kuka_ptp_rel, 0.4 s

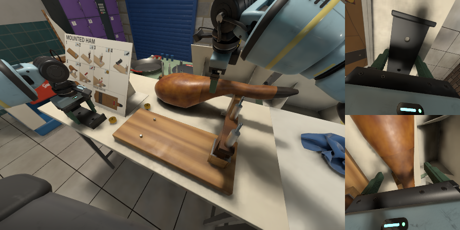R joints 133 7 -78 65 -107 100 -23, 653 -42 176, 36 -9 -93, 91 -19 37, 110. L joints 130 77 -97 99 91 -91 -80, 479 485 15, 0 1 -100, -98 20 0, 69. Torso joints 327. Base. Head 14 45. Camera 219 20 380, 69 17 -70, 25 -97 0

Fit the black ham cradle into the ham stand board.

R: PTP_REL {A1 -0.04, A2 0.06, A3 -0.01, A4 0.13, A5 -0.01, A6 -0.01, A7 0.07}
L: PTP_REL {A1 0.23, A2 -0.02, A3 0.24, A4 -0.03, A5 0.12, A6 -0.45, A7 -0.01}
L: GRIP(59.6)
